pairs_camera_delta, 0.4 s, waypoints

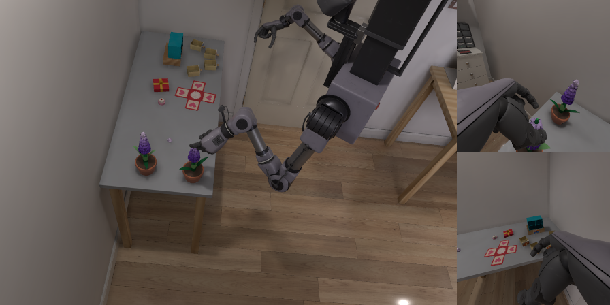R 178 -566 2043, -36 90 25, -86 -42 28, 45, tips 15 5 124, 24 87 126, 5 44 74, -11 40 66, -27 37 59. L -127 -42 1591, -58 8 81, 56 -68 47, 26, tips 15 -18 125, 23 -75 126, 5 -44 68, -12 -42 59, -27 -39 54. Base. Camera 2296, 11 -58 -80

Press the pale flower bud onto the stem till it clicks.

R: position x=+0 y=+0 z=+0 grip=-1 thumb thumb_x=+0 thumb_y=-1 thumb_z=+0 index index_x=+0 index_y=+0 index_z=+0 middle middle_x=+0 middle_y=+0 middle_z=-1 ring ring_x=+0 ring_y=+0 ring_z=+0 little little_x=+0 little_y=+0 little_z=+0 | L: position x=-24 y=-66 z=+22 rotation rx=+0.3 ry=+2.9 rz=+4.5 grip=+3 thumb thumb_x=+0 thumb_y=+2 thumb_z=+0 index index_x=+0 index_y=-2 index_z=+0 middle middle_x=+0 middle_y=+0 middle_z=+6 ring ring_x=+0 ring_y=+1 ring_z=+6 little little_x=+0 little_y=+1 little_z=+5 | base forward=+0 left=+0 turn_left=+0.0
